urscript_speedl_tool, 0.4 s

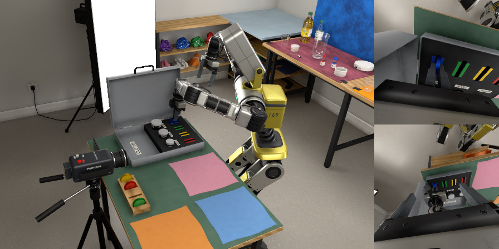R 119 847 1771, -23 97 -13, 47 0 -88, 110. L -39 1066 1723, -15 99 -7, 44 0 -90, 7. Base. Camera 1130, 2 54 84, 100 -3 0

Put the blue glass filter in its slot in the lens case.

speedl(in_tool([0.000, 0.000, 0.000, 0.00, 0.00, 0.00]), a=5) # right
rq_move(0) # right
speedl(in_tool([0.001, 0.000, 0.006, 0.00, 0.00, 0.00]), a=5) # left
rq_move(199) # left
set_base([0.000, 0.000, 0.000])
